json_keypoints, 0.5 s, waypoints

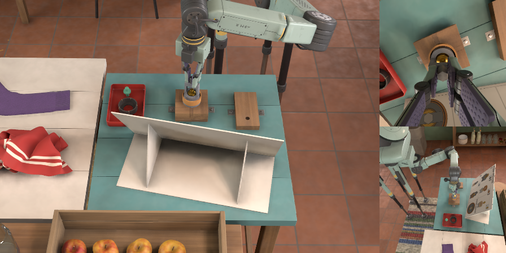R 577 -319 140, 0 0 -100, 50 87 0, 13. Camera 1653 -476 1225, -63 9 -77, 12 99 1
{"arm": {"points": [577.3, -319.1, 260.4, 569.0, -333.7, 140.5, 585.7, -305.1, 140.4]}}

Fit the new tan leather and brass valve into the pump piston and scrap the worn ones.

{"arm": {"points": [577.1, -318.8, 260.1, 565.1, -339.9, 140.1, 589.2, -298.3, 140.1]}}
